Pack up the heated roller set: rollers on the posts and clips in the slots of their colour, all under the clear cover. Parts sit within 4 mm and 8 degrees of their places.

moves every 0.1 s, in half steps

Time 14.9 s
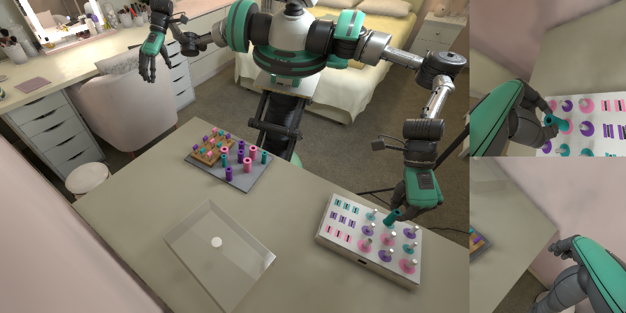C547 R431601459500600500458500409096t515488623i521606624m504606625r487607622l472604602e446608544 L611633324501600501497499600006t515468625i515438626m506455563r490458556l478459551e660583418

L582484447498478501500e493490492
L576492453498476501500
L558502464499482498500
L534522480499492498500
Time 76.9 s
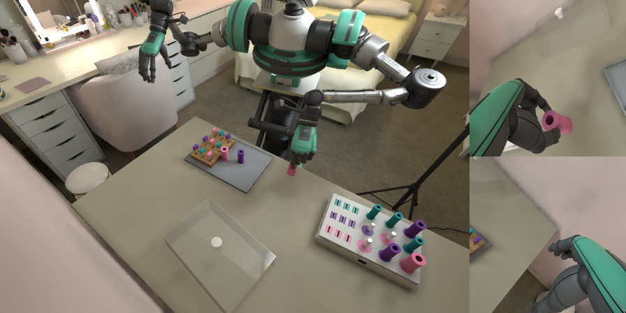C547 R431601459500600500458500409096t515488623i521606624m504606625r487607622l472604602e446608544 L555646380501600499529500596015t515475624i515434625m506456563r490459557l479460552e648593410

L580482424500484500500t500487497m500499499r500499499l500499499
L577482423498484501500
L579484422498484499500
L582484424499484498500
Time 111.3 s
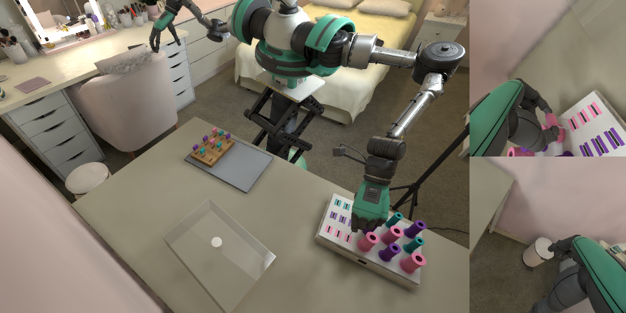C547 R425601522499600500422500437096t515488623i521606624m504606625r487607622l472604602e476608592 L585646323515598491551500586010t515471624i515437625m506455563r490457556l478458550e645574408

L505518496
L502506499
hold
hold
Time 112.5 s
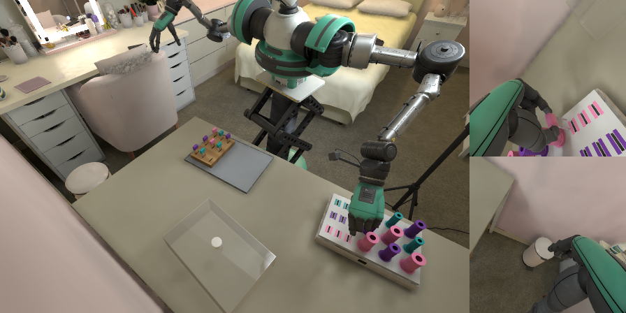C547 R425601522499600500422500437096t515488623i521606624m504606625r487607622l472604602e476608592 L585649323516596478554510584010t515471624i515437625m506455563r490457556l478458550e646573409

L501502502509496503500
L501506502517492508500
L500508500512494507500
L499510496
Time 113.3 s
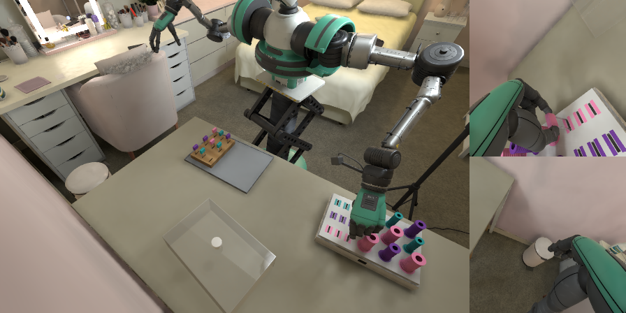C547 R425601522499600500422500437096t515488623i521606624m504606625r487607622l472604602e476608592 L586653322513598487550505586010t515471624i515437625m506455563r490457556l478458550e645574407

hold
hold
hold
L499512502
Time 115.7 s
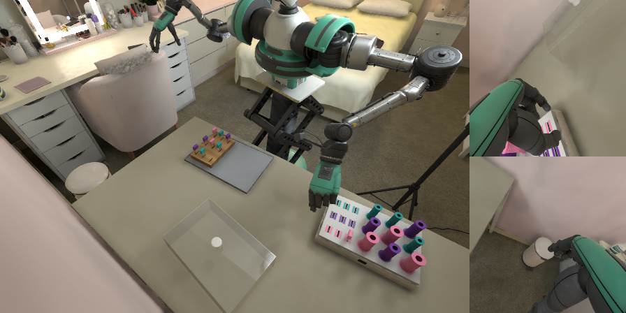C547 R425601522499600500422500437096t515488623i521606624m504606625r487607622l472604602e476608592 L561649345514598487552504585021t515478624i515428625m506457573r490460563l479461558e643575405

L422500575m500500502r500501503l500500502
L422500575501502498500
L420500576
L420500576499502498500r500499501
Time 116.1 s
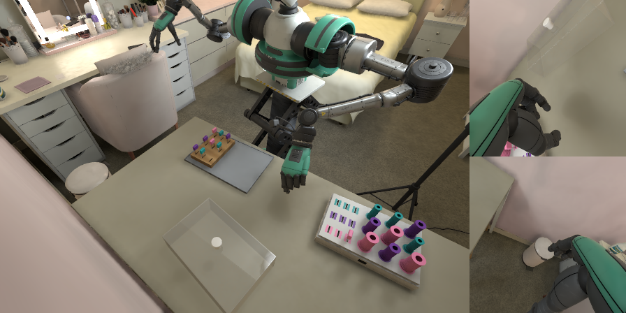C547 R425601522499600500422500437096t515488623i521606624m504606625r487607622l472604602e476608592 L544650362516598487553503585021t515478624i515428625m506457574r490461565l478461560e634579396

L422500575499502498500r500499501
L422500575501502498500r500499501
L422500575501502498500e410528456
L420500576499502498500
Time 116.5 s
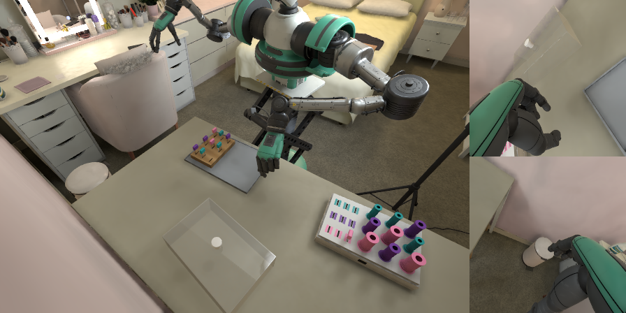C547 R425601522499600500422500437096t515488623i521606624m504606625r487607622l472604602e476608592 L529650377517598487554502584021t515478624i515428625m506457574r490460566l479461560e617586386

L420498574499502498500
L422502575
L422500575499502498500e383526486
L422500575499502498500e380524498
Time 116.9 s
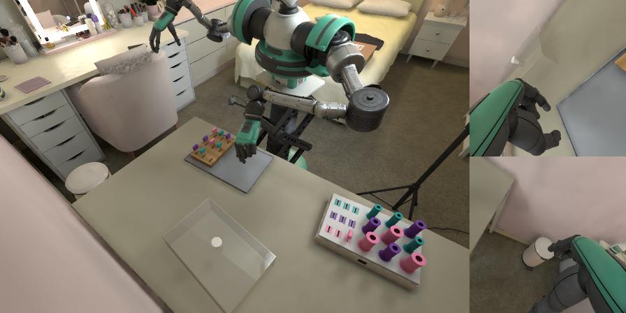C547 R425601522499600500422500437096t515488623i521606624m504606625r487607622l472604602e476608592 L510650395518597486555502583021t515478624i515428625m506457574r490460566l479461560e593593381

L420498576499502498500e381522508
L421498578501502498500e386520517
L423500577e390520528
L424502575500502500500e396518537
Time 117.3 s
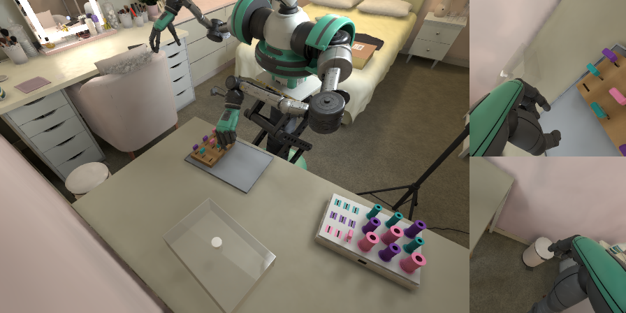C547 R424601522499600500422500437096t515488623i521606624m504606625r487607622l472604602e476608592 L493650412520597487556500583021t515478624i515428625m506457574r490460566l479461560e568597385

L429506569499502498500e407514540
L448518549
L471526527500502500500
L491520511
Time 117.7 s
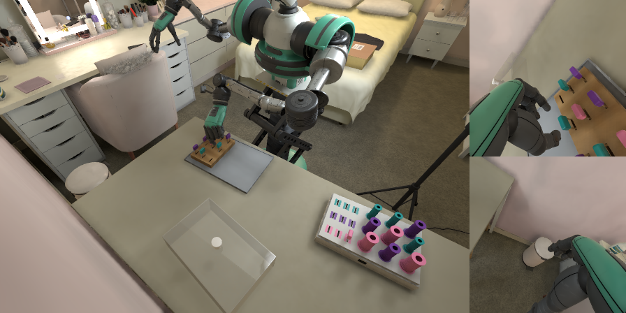C547 R424601522500600500422500437096t515488623i521606624m504606625r487607622l472604602e476608592 L483654421521597486557500582021t515478624i515428625m506457574r490460566l479461560e553601392

hold
L500500500
hold
L500502500
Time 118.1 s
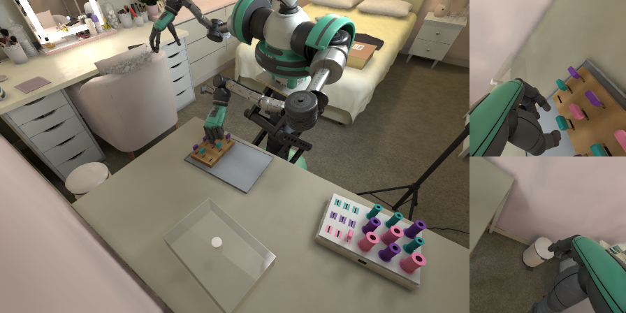C547 R425601522499600500422500437096t515488623i521606624m504606625r487607622l472604602e476608592 L483654421520597486557500582021t515478624i515428625m506457574r490460566l479461560e552601393

L501512502
L501524502
L500528500
L500526500
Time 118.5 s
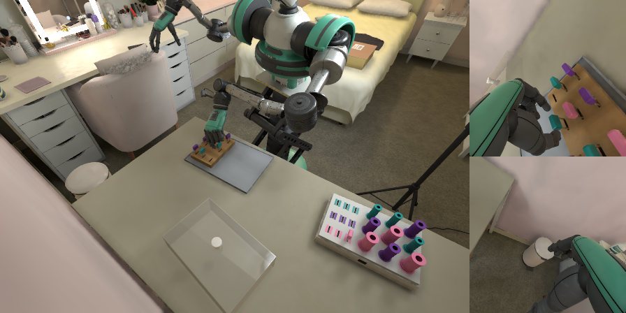C547 R425601522499600500422500437096t515488623i521606624m504606625r487607622l472604602e476608592 L483659421520597486557500582021t515478624i515428625m506457574r490460566l479461560e553603393

L500516500
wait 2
Lt500498500i500502500
Lt500496500i500505500
hold
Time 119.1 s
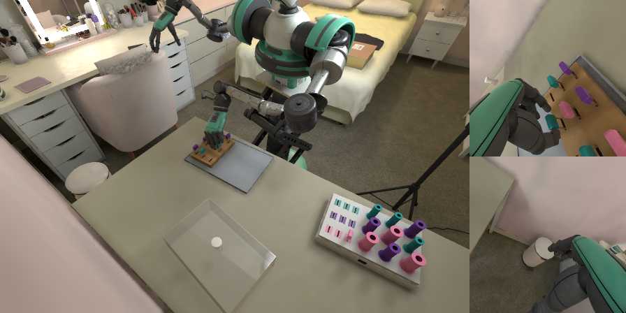C547 R425601522499600500422500437096t515488623i521606624m504606625r487607622l472604602e476608592 L483661421520597486557500582017t515476624i515431625m506457574r490460566l479461560e553604394

Lt500497501i500505500
Lt500497501i500505500
Lt500497500i500505500
Lt500495500i500505500
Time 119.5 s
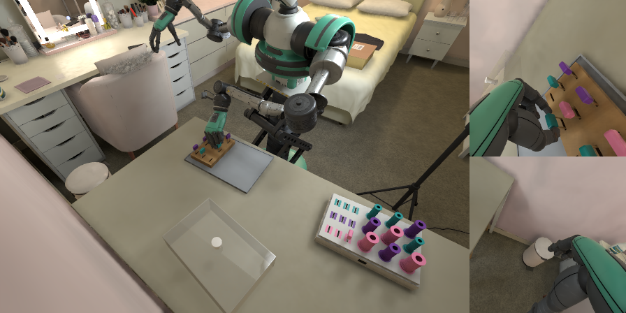C547 R425601522499600500422500437096t515488623i521606624m504606625r487607622l472604602e476608592 L483661421520597486557500582012t515473625i515436626m506457574r490460566l479461560e553604394

Lt500496499i500503499
Lt501491498i501508498m500500498r500500499l500500498
Lt501486496i502513496m500500497r500500497l501500497
L502496499t501485496i502514496m500500497
L500478500t501485496i502515495m500500497r500500497l501499497
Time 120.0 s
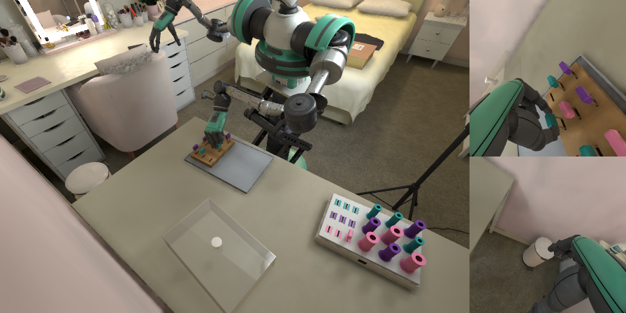C547 R424601522499600500422500437096t515488623i521606624m504606625r487607622l472604602e476608592 L483660421520597486557500582010t515471624i515437625m507456572r490460563l479461557e553604394

L501456498m500500497r500500497
L513450486m500500497l500500498
L525454472m500500497r500500497l500500498e530472474
L545470447499500502500e558472464
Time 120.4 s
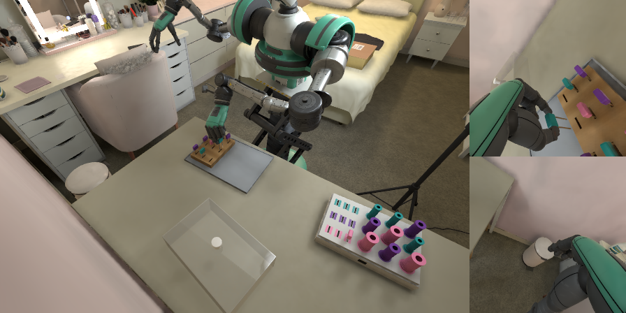C547 R424601522500600500422500437096t515488623i521606624m504606625r487607622l472604602e476608592 L486651418520597486557500582010t515472624i515437625m507456568r490460560l479460555e556600390

L560484428m500500497r500499497l500499498e586478458
L568492419501498502500e599482462
L567494418m500500497l500499498e604480471
L568494419498500501500m500500497r500499498e606476479
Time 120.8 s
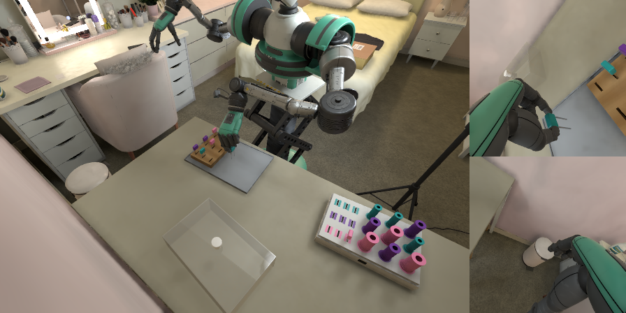C547 R425601522500600500422500437096t515488623i521606624m504606625r487607622l472604602e476608592 L499648401518597486556501583010t515472624i515437625m507456565r490459558l478459552e577595382

L571496423498500501500
L574496426499498502500
L577494427m500499499r499498499l500499499
L580496431498500501500
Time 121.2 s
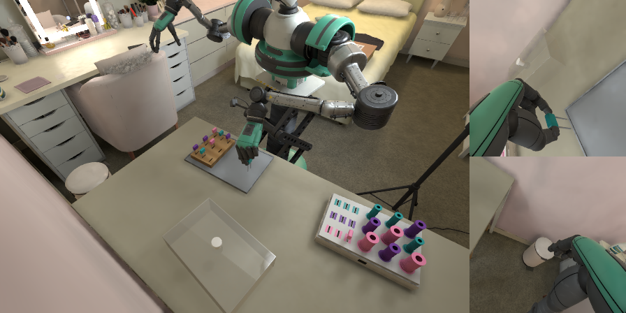C547 R424601522500600500422500437096t515488623i521606624m504606625r487607622l472604602e476608592 L515647385517597485556503583010t515472624i515437625m507456563r490458556l478459551e601590382

L583496434499500502500
L586494439499498502500
L587494441499498502500
L590494444
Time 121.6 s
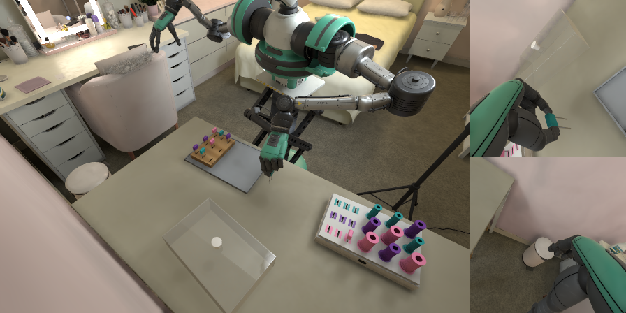C547 R425601522500600500422500437096t515488623i521606624m504606625r487607622l472604602e476608592 L534646371515597484555505583010t515472624i515437625m507455562r490457555l478458551e624584389

L591494448499500502500
L594494451e585468569
L595494455499500502500
L596494459499498502500
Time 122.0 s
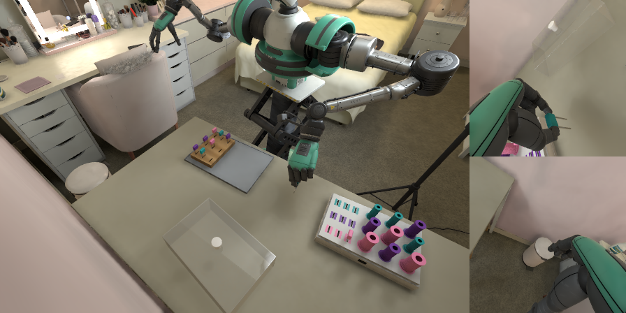C547 R425601522500600500422500437096t515488623i521606624m504606625r487607622l472604602e476608592 L554645360514598483556507583010t515472624i515437625m507455562r490457555l478458551e642576404

L599496462499498502500
L601496466
L602496470499500502500
L602494470e532472572
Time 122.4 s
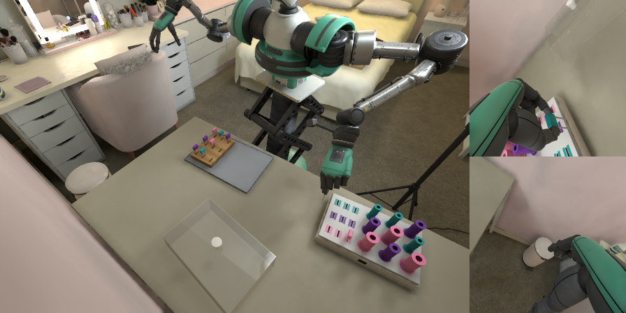C547 R425601522500600500422500437096t515488623i521606624m504606625r487607622l472604602e476608592 L576644352512598482555509583010t515472624i515437625m507455562r490457555l478458551e653569421

L600494472499498502500
L595500474499498502500
L585506477499500502500
L556520485
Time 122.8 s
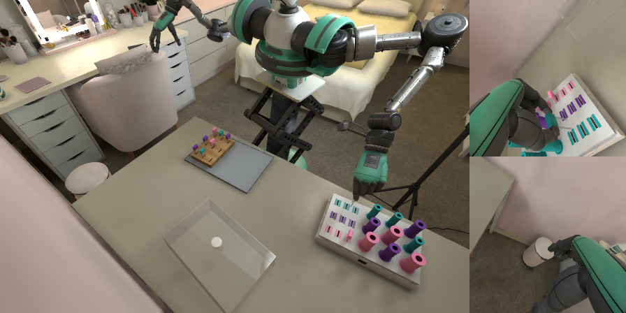C547 R425601522499600500422500437096t515488623i521606624m504606625r487607622l472604602e476608592 L594644347511598481554510583010t515472624i515437625m507455562r490457555l478458551e656562432

L529530493
L510524497
L502510499
hold
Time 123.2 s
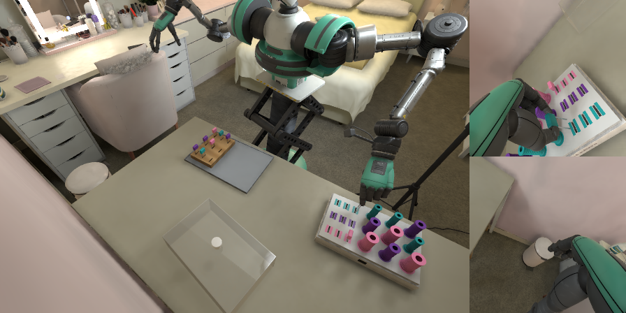C547 R425601522499600500422500437096t515488623i521606624m504606625r487607622l472604602e476608592 L600649345510598481555511583010t515472624i515437625m507455562r490457555l478458551e656564432

hold
L500500500
hold
L498502501
L495504504507494494500
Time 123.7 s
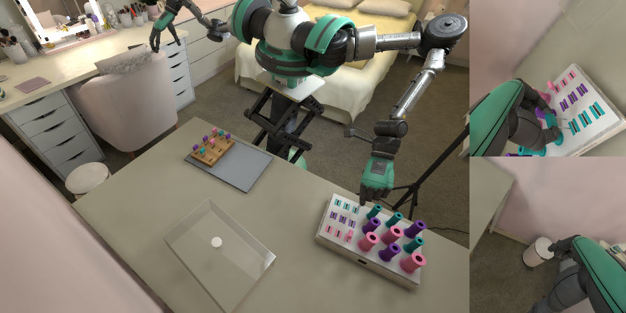C547 R425601522499600500422500437096t515488623i521606624m504606625r487607622l472604602e476608592 L600649346510598481554511583010t515472624i515437625m507455562r490457555l478458551e656564432

L493506506512492490500
L497510503508494493500
L499510498
L503512495
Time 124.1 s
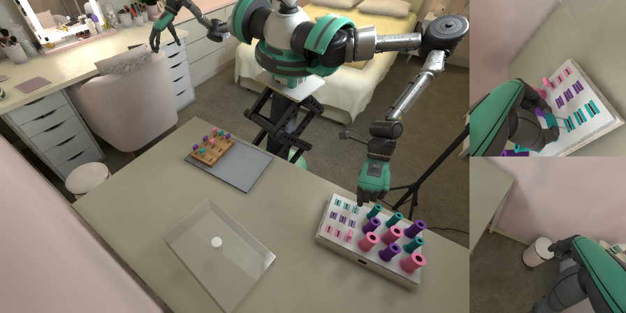C547 R424601522499600500422500437096t515488623i521606624m504606625r487607622l472604602e476608592 L599651346516598487551504586010t515472624i515437625m507455562r490457555l478458551e655564428

L505512494
L503510495
L501508498
hold
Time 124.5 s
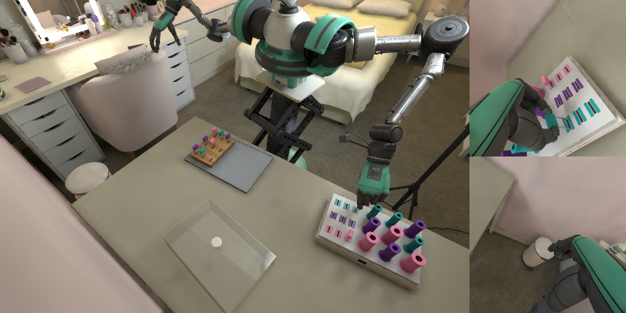C547 R425601522499600500422500437096t515488623i521606624m504606625r487607622l472604602e476608592 L600654345516598486551504586010t515472624i515437625m507455562r490457555l478458551e655565427

L500500500
hold
hold
L498512501
L499522502
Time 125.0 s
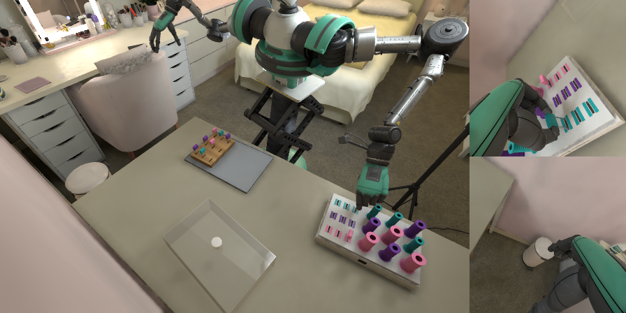C547 R425601522499600500422500437096t515488623i521606624m504606625r487607622l472604602e476608592 L600656345516598486551504586010t515472624i515437625m507455562r490457555l478458551e655565426

L500524500
L500522500
hold
hold
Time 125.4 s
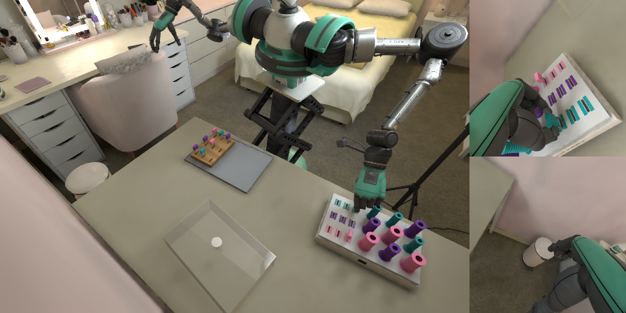C547 R425601522499600500422500437096t515488623i521606624m504606625r487607622l472604602e476608592 L600659346515598486551504586010t515472624i515437625m507455562r490457555l478458551e655568425

Lt501488497i501510497
Lt500496499i500504499
L502500499t500501500i500499500
L500496500t500501500i500499500
L498478501t500502500i500498500e503492510
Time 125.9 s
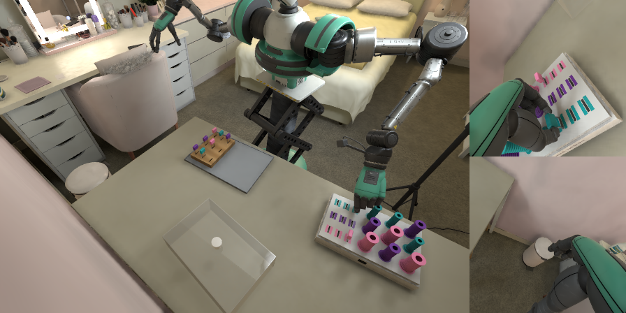C547 R425601522499600500422500437096t515488623i521606624m504606625r487607622l472604602e476608592 L600659346516598486551504586013t514473625i515435625m507455562r490457555l478458551e655567425

L490456503t500502500i500498500e502486514
L465456510t500506500i500494500m500501502r500501501l500501501e499492504
L435468521t501504500m500501506r500501502l501503503e494506487
L412484528501502498500r500502506l501502505e490520467
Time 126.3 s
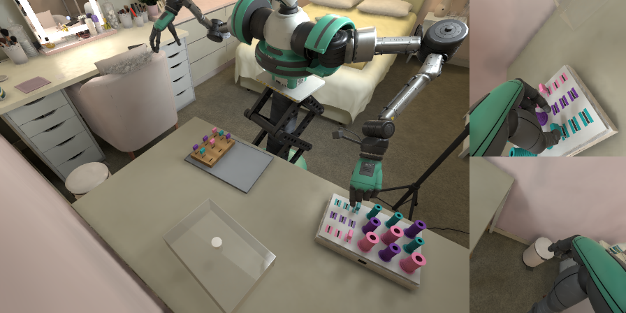C547 R425601522499600500422500437096t515488623i521606624m504606625r487607622l472604602e476608592 L592651348516598486551504586019t514478625i515430625m507456565r490458557l478459552e655566426

L398494530i500498500m499500506r500501504l501501503
L393498532m499500506r500503504l500499504
L394500536500502500500m500500505r500501505l500501504
L395500539499502498500m500500502l501501504
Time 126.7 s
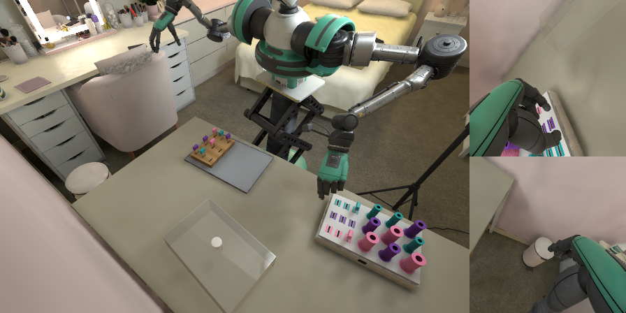C547 R425601522499600500422500437096t515488623i521606624m504606625r487607622l472604602e476608592 L570650355516598487552503585021t515478624i515428625m506456572r490461563l478460557e649572413

L398500543499502498500m500500502r500499503
L400500548
L403500554499502498500r500500501
L405500559
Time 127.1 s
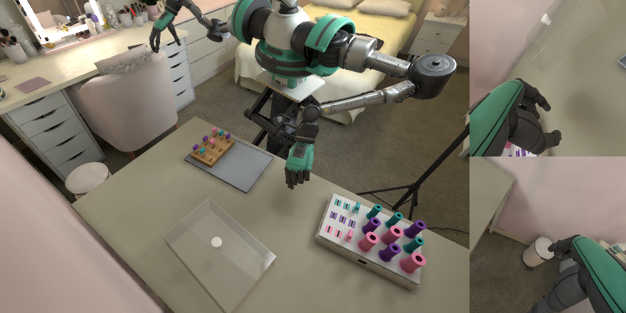C547 R425601522499600500422500437096t515488623i521606624m504606625r487607622l472604602e476608592 L548650366517598486553502585021t515478624i515428625m506457574r490460566l479461559e635579397

L408500563
L413500567501502498500
L417498572e398530453
L418498576
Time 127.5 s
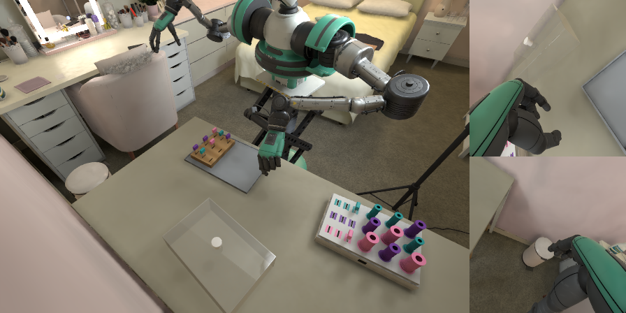C547 R425601522499600500422500437096t515488623i521606624m504606625r487607622l472604602e476608592 L529650381518597487554501584021t515478624i515428625m506457574r490460566l479461559e615587385

L421498580500502500500
L427500584499504498500
L432500589
L437500591e382524504
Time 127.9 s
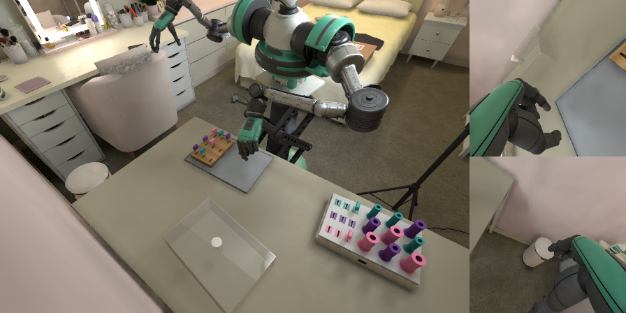C547 R425601522499600500422500437096t515488623i521606624m504606625r487607622l472604602e476608592 L514650396519597486555501583021t515478624i515428625m506457574r490460566l479461559e590594381

L440500595
L443498596499502498500
L447500597e387512533
L449500594502502499500e388484537
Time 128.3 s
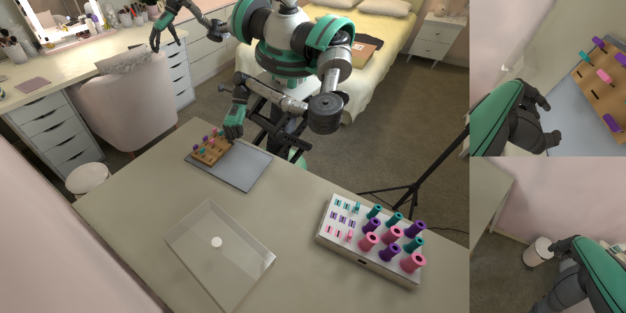C547 R424601522499600500422500437096t515488623i521606624m504606625r487607622l472604602e476608592 L500650420520597486556500583021t515478624i515428625m506457574r490460566l479461559e564598386

L451504588e393466542
L465518565500502500500e421470536
L480526537e455482524
L494520514e483492511
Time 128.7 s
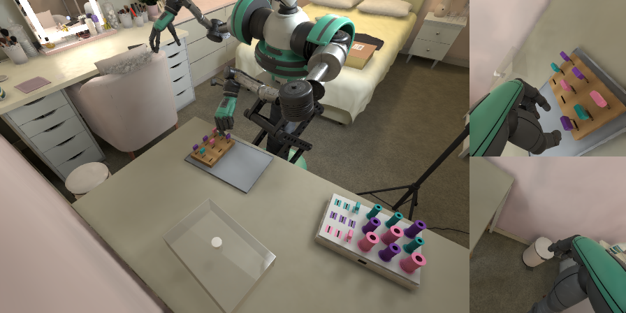C547 R424601522500600500422500437096t515488623i521606624m504606625r487607622l472604602e476608592 L492653434520597486556500583021t515478624i515428625m506457574r490460566l479461559e547593394

hold
hold
L500500500
L498502501
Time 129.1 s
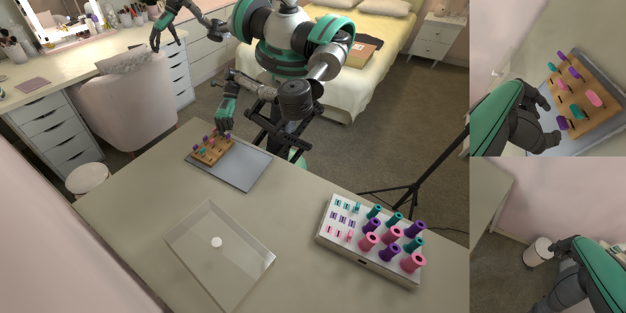C547 R425601522499600500422500437096t515488623i521606624m504606625r487607622l472604602e476608592 L492654435520597486557500582021t515478624i515428625m506457574r490460566l479461559e546592394

L501512502e494492502
L501524502e488486503
L501528502e491494505
L500524500
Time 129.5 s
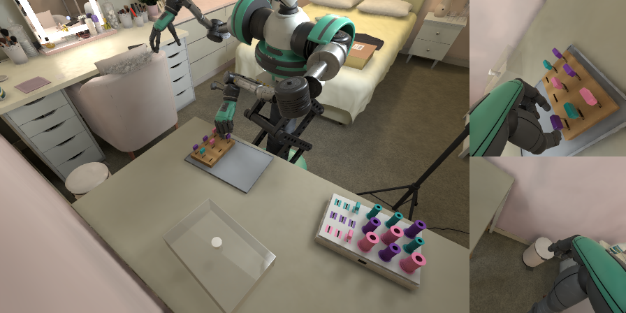C547 R425601522500600500422500437096t515488623i521606624m504606625r487607622l472604602e476608592 L492659435520597486557500582021t515478624i515428625m506457574r490460566l479461559e545591395

L502514499
hold
hold
hold
Lt500495500i500505500
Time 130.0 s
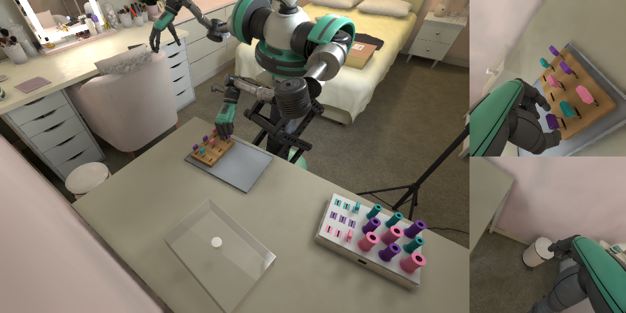C547 R425601522499600500422500437096t515488623i521606624m504606625r487607622l472604602e476608592 L492661435520597486557500582021t515478624i515428625m506457574r490460566l479461559e545592395

hold
Lt500495500i500505500
Lt500495500i500505500
Lt500496500i500505500
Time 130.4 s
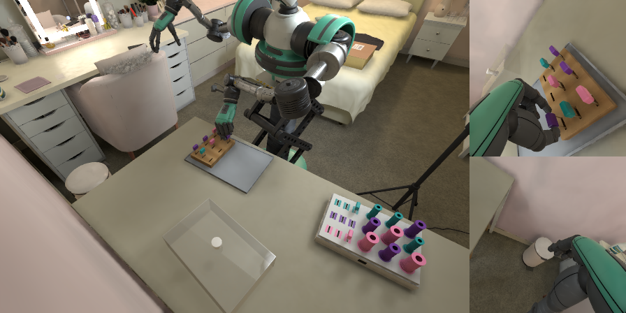C547 R425601522499600500422500437096t515488623i521606624m504606625r487607622l472604602e476608592 L492661435520597486557500582012t515473625i515433626m506457574r490460566l479461559e545592395

Lt500495500i500505500
Lt500497499i500504499
Lt500491497i501509497m500500498r500499498l500500498
Lt501486495i502514495m500500497r500500497
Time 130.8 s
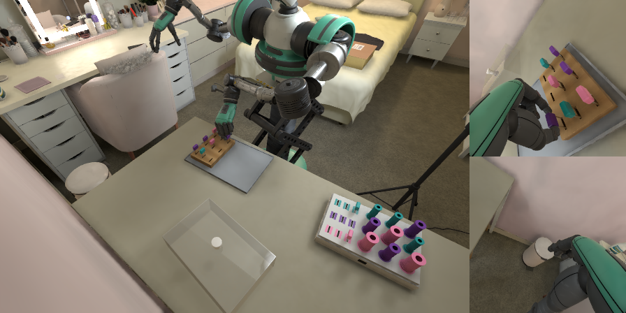C547 R425601522499600500422500437096t515488623i521606624m504606625r487607622l472604602e476608592 L492661435520597486557500582010t515472624i515436626m506457574r490460566l479461559e545592395

Lm500500497l501500497
L500488500t501485496i502513496m500500497r500500497e498486499
L500466500i502513496m500500497r500500497l501499497e497470497
L504450493m500500497r500500497
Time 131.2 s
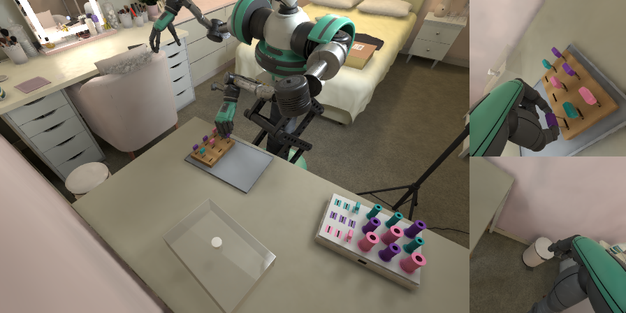C547 R425601522500600500422500437096t515488623i521606624m504606625r487607622l472604602e476608592 L492659435520597486557500582009t515471624i515436625m506456570r490460562l479461556e544589395

L514450475m500500497r500500497l500500498
L526462448m500500497r500499497l500500498
L540478424
L550490408499498502500m500500497r500499498l500499498e597476453
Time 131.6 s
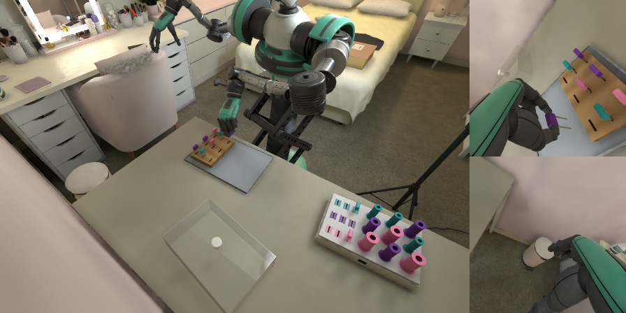C547 R424601522500600500422500437096t515488623i521606624m504606625r487607622l472604602e476608592 L497649425520597486557500582009t515471624i515436625m506456566r490459558l479460553e555583387

L553494405e603478461
L551494406e613482467
L552494408m500499498r499499499l500499499e616488476
L557496410e619492486
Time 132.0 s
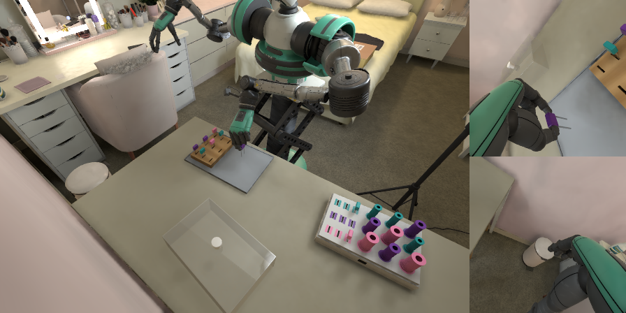C547 R425601522500600500422500437096t515488623i521606624m504606625r487607622l472604602e476608592 L509648404518597486556501583010t515471624i515436625m507456564r490459557l479459552e580579380

L559496412499498502500e616496499
L562494413r500498499e619496509
L567494416
L570496419
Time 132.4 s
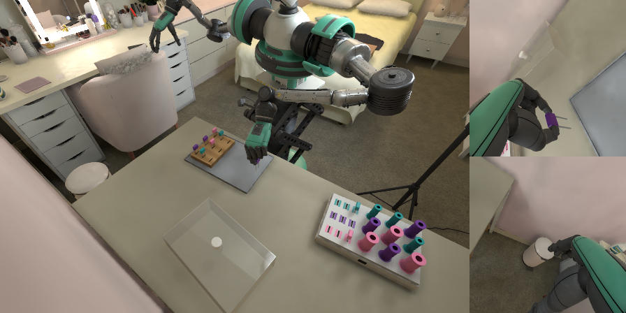C547 R425601522500600500422500437096t515488623i521606624m504606625r487607622l472604602e476608592 L522647384517597485556503583010t515471624i515436625m507455563r490457556l478459551e605579382

L573494422499498502500
L576494425
L578494427499500502500
L582494430499500502500
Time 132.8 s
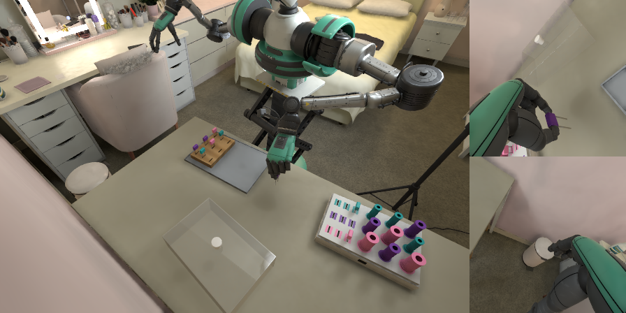C547 R425601522500600500422500437096t515488623i521606624m504606625r487607622l472604602e476608592 L539646368516598485555504583010t515471624i515436625m507455563r490457556l478459551e629582392

L585496433
L585496435499498502500e568514569
L588494439e562516567
L590494444e553512566
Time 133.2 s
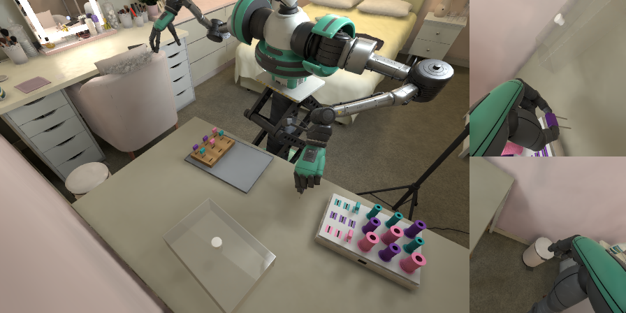C547 R425601522500600500422500437096t515488623i521606624m504606625r487607622l472604602e476608592 L555645355515598484554505584010t515471624i515436625m507455563r490457556l478459551e645585407

L592496446501500502500e541506563
L593496448e538504560
L596494451499498502500e531502555
L592496452e524498545
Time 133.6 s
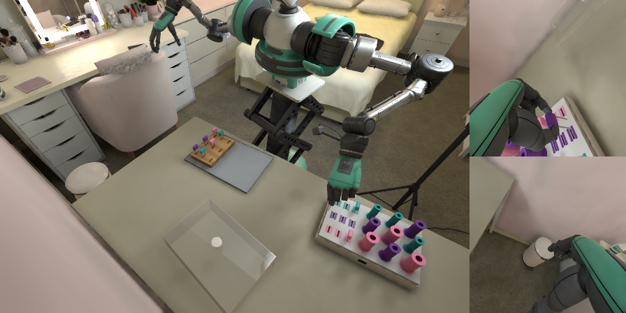C547 R425601522500600500422500437096t515488623i521606624m504606625r487607622l472604602e476608592 L578644342513598484554506584010t515471624i515436625m507455563r490457556l478459551e653586420

L587502456e517502535
L567512466
L540526480
L516528491
